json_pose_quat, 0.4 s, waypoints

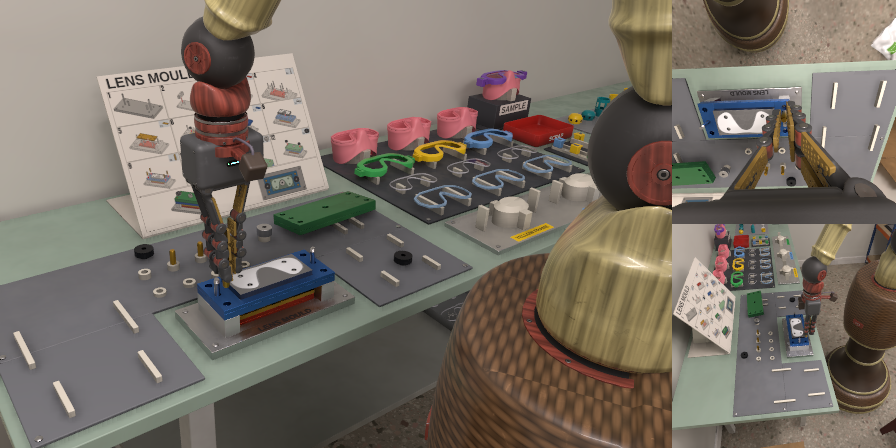R 506 -38 128, 0 0 -100, 51 86 -1, 8. Base. Camera 108 604 573, 32 -83 -46, -93 -38 4
{"arm": {"position": [0.506, -0.038, 0.128], "rotation": [0.000, -0.265, -0.964, 0.003], "gripper": 0.008}, "base": [0.000, 0.000, 0.000]}

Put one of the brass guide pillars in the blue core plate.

{"arm": {"position": [0.506, -0.038, 0.104], "rotation": [0.003, -0.265, -0.964, 0.002], "gripper": 0.000}}
